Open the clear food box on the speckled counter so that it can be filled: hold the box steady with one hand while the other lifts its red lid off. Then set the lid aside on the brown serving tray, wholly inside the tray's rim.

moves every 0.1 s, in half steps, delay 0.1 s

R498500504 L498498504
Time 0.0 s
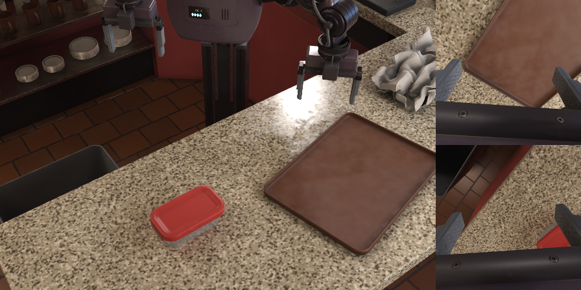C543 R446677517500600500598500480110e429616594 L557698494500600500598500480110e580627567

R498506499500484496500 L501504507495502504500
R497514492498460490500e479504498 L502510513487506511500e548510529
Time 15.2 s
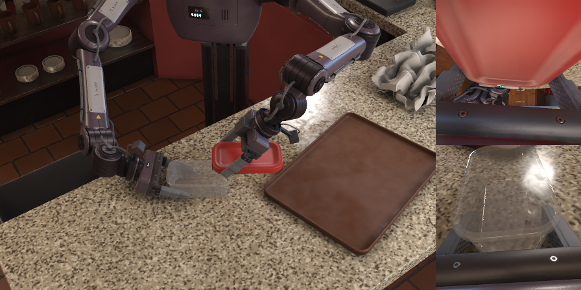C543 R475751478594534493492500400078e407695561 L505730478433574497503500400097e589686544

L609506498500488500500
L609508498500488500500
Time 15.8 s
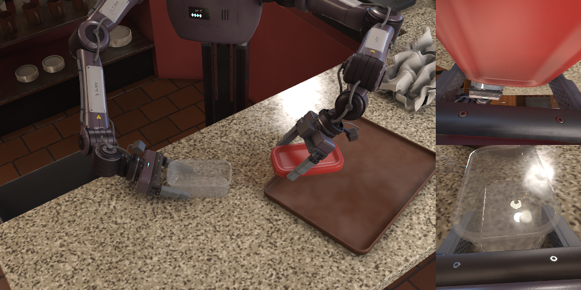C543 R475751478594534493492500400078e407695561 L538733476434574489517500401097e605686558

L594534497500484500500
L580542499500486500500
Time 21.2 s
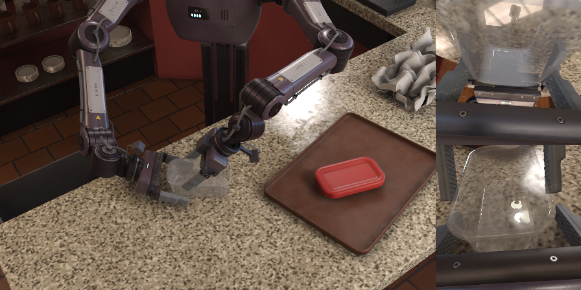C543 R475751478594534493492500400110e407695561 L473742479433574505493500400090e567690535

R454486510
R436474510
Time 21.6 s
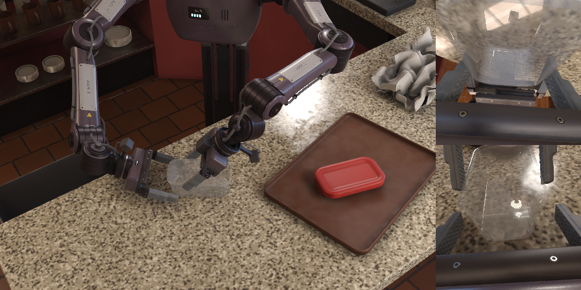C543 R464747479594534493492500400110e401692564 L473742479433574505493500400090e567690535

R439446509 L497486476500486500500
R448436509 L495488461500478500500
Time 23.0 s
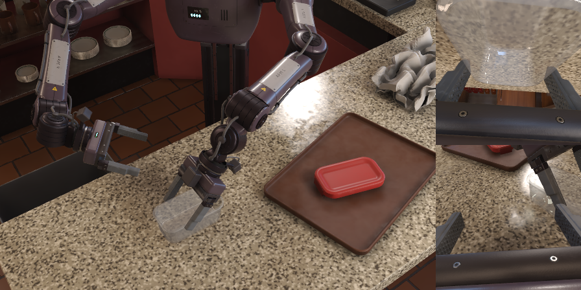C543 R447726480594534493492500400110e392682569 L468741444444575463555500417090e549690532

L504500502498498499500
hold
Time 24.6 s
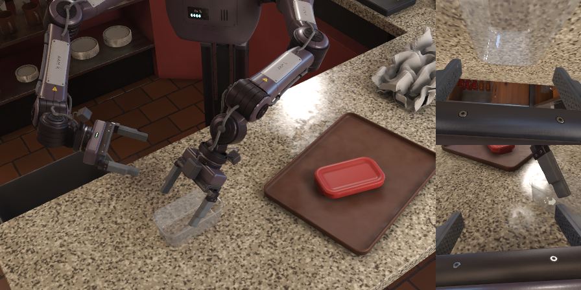C543 R447726480594534493492500400110e392682569 L470725445445574462557500418110e552683532

L528414524
L527428521
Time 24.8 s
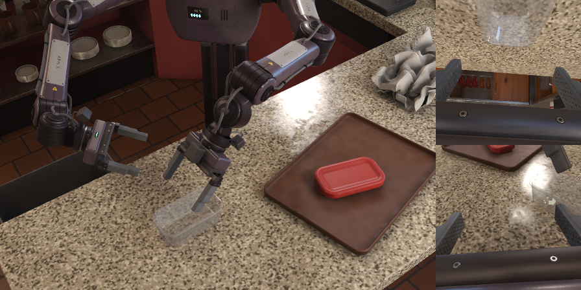C543 R447726480594534493492500400110e392682569 L473716447445574462557499418110e556678532

L521446516
L511470510
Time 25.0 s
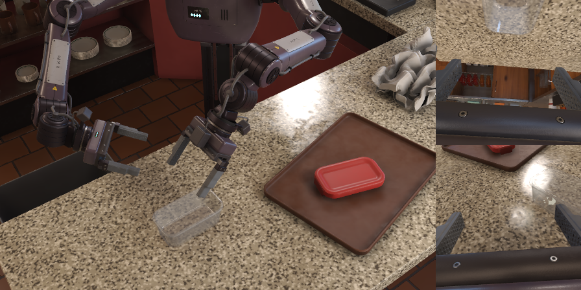C543 R447726481594534493492500400110e392682569 L475711448445574462557499418110e558676533

L503488506
hold
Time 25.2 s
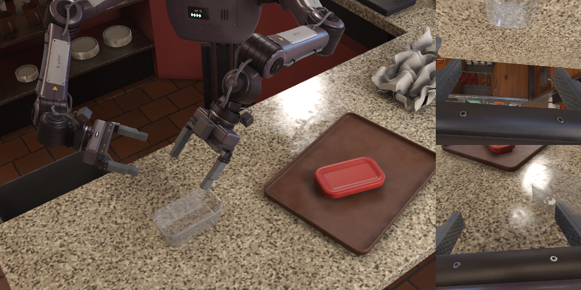C543 R447726480594534493492500400110e392682569 L476708449445574462557500418110e558675533

hold
hold
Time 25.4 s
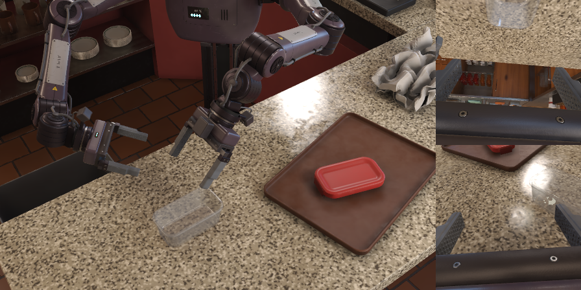C543 R447726480594534493492500400110e392682569 L476708449445574462557500418110e558675533

hold
L503500504
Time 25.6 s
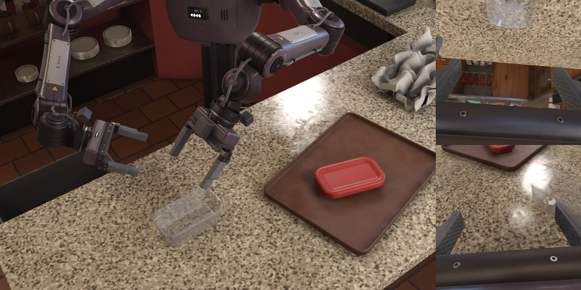C543 R447726480594534493492500400110e392682569 L476708449445574462557500418110e558675533

hold
L503500504
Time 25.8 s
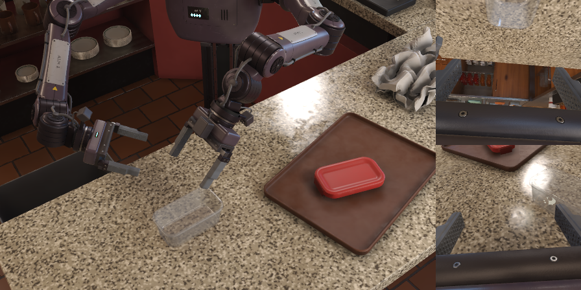C543 R447726480594534493492500400110e392682569 L476709449445574462557500418110e558675533

hold
hold
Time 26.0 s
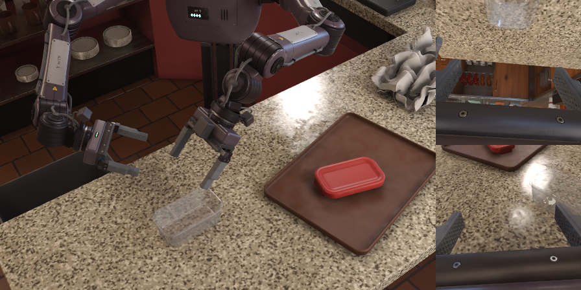C543 R447726480594534493492500400110e392682569 L476709449445574462557500418110e558675533

done
